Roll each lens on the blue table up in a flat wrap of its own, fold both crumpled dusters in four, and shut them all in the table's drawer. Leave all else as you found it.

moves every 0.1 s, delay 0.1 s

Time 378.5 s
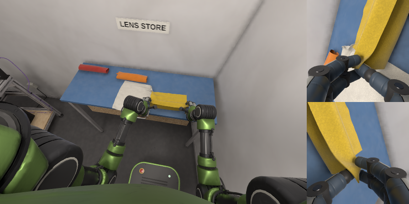C559 R556681353503559581533423555000t500495646i512504647m488504648e556655234 L492680360525559577512577437000t500504645i512496647m488500646e446655251

R502499519492505504500 L501498521491495499500
R502500522490506504500 L501499525489494499500
R502500523490507505500 L502498527489493499500
R503500523489507505500 L502499526488493499500
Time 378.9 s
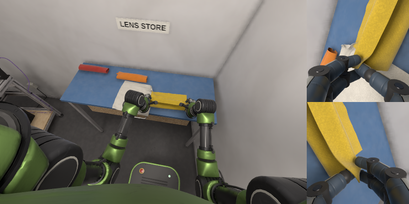C559 R556681358504565576538429559000t500495646i512504647m488504648e556655243 L492680366522565573516572432000t500504645i512496647m488500646e449655259

R503501523489508505500 L503499526488492499500
R503502523488508505500 L503501525487492499500
R502505522488509505500 L503504525487491499500
R502507521488509505500 L504507524487491499500
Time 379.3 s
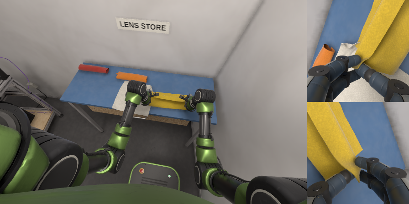C559 R557682365506573568547438563000t500495646i512504647m488504648e557653255 L493680374517573566522562425000t500504645i512496647m488500646e453653272

R502509520488509505500 L504510523487491499500
R502511519488508505500 L504512522487492500500
R502512518488508505500 L503514521487492500500
R502514517487508505500 L503516520486492500500
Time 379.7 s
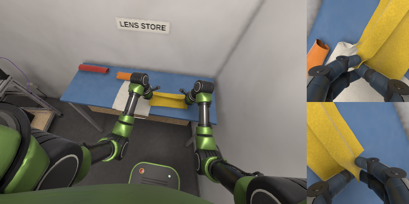C559 R558685371508582557556449565000t500495646i512504647m488504648e558650267 L494683381512582556530551419000t500504645i512496647m488500646e457650284

R502515517486508505500 L502517520486492500500
R502516516485507505500 L502518519485493500500
R502516516485506505500 L502518518484494500500
R502517514485505505500 L502519516484495501500
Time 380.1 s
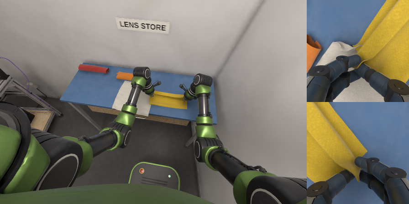C559 R558690377508590544564462567000t500495646i512504647m488504648e559645278 L495689387508590544537538415000t500504645i512496647m488500646e460645296

R502518513486505505500 L502519514485495501500
R502515510488504504500 L501517511487496501500
R501511506491503503500 L501513507490497500500
R501506503
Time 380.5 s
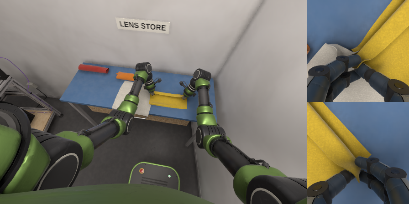C559 R559696380505596529569476568000t500495646i512504647m488504648e561638290 L496695392505596529541524412000t500504645i512496647m488500646e462637307

hold
R500500499499500500500
hold
hold
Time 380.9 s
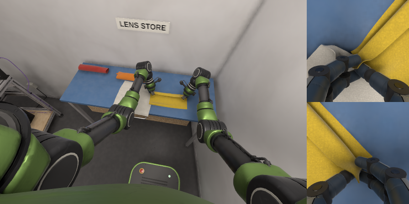C559 R559697381504597524570480568000t500495646i512504647m488504648e561635293 L496697393504597524542520412000t500504645i512496647m488500646e463634311

hold
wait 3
L499499498
hold
hold
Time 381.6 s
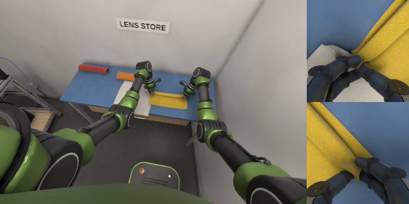C559 R559697381504597524570480569000t500495646i512504647m488504648e561635294 L496697393504597524542520412000t500504645i512496647m488500646e463634311

hold
R500497497502500499500 L499496497502500500500
R499495494504499499500 L499493494505501500500
R499491490508498498500 L498488490508502500500
R498488487511497497500 L498485486511503500500
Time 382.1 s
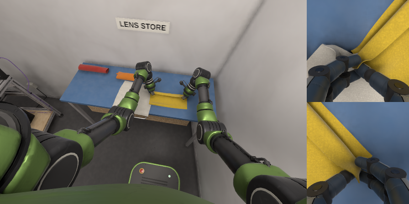C559 R559697381504596526570478568000t500495646i512504647m488504648e561636292 L496696392505596526542522412000t500504645i512496647m488500646e462635310

R498486484513496496500 L497483483513504500500
R498486482514496496500 L497483481514505499500
R498487481514496496500 L497484480515505499500
R498489480514496495500 L497485480515504499500
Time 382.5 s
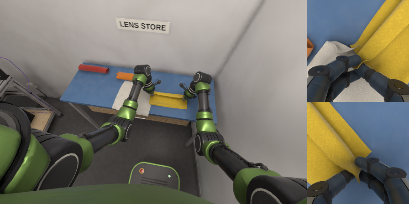C559 R559693377507592539566467567000t500495646i512504647m488504648e560643282 L495691388507592539538533414000t500504645i512496647m488500646e461642300

R498490480513496495500 L497487479514504500500
R497491479511496496500 L497488478512503500500
R497492479510497496500 L497490477511503500500
R497493478509497496500 L497491477510503500500
